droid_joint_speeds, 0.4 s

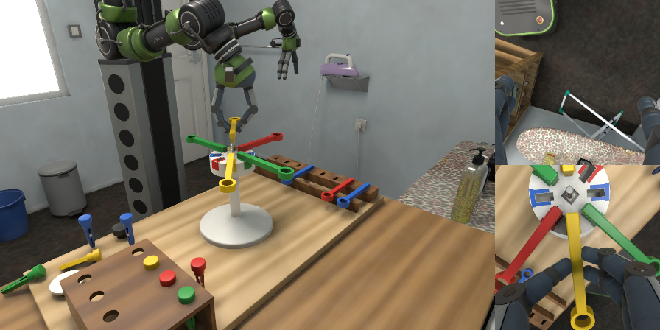R joints 19 -21 125 19 -72 136, 370 -307 239, -2 -14 -99, -93 -35 7, 6, tips 0 -12 144, 12 11 146, -12 11 146. L joints 21 -19 126 -33 -85 -125, 329 382 260, 0 0 -100, 17 99 0, 126, tips 0 75 145, 12 -74 147, -12 -74 147. Torso joints 842. Base. Camera 655 -944 449, -34 85 -41, 93 36 -3

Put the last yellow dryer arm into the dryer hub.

[0.01, -0.01, -0.07, 0.02, 0.06, -0.03, 1.00, 0.000, 0.000, 0.000, 0.000, 0.000, 0.000, 0.000, 0.000, 0.000, 0.00, 0.00, 0.00, 0.00, 0.00, 0.00, 0.00, 0.000, 0.000, 0.000, 0.000, 0.000, 0.000, 0.000, 0.000, 0.000, 0.000, 0.000, 0.000, 0.000]
